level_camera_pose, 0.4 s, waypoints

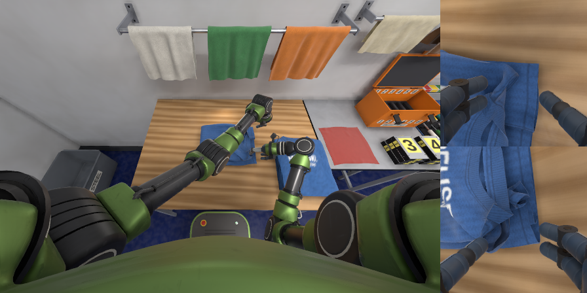R 197 699 350, -36 90 23, 92 39 -7, 55, tips 0 -37 146, 12 35 147, -12 36 147. L 193 702 548, -27 93 26, 96 29 -1, 55, tips 0 37 146, 12 -36 147, -12 -36 147. Base. Head 0 60. Camera 1598, 0 87 50, 100 0 0
R549675337464590523592539493055t500500500i500500500m500500500 L548675387473593526596529499055t500500500i500500500m500500500 B500500500 E500500

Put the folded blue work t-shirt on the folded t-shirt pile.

R549670338483596524597520489060t500498500i500502500m500503500 L548670387489598518599511500060t500502500i500498500m500497500
